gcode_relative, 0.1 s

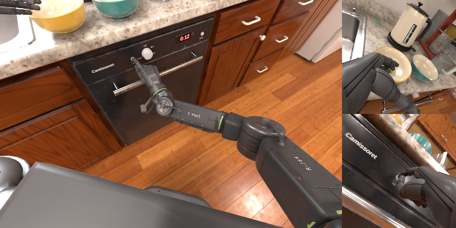R 555 250 748, 63 66 -40, 32 25 91, 0, tips 27 66 79, 24 91 102, 4 34 54, -9 31 49, -19 32 46. L 419 391 1034, 56 -72 -41, -70 -67 23, 81, tips 13 10 103, 18 -89 104, 3 -89 105, -11 -90 102, -24 -88 86. Camera 119 18 1170, 53 13 -84, 23 -97 0

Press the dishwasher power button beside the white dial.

T1 G91 G1 X-5.7 Y-5.2 Z-0.2
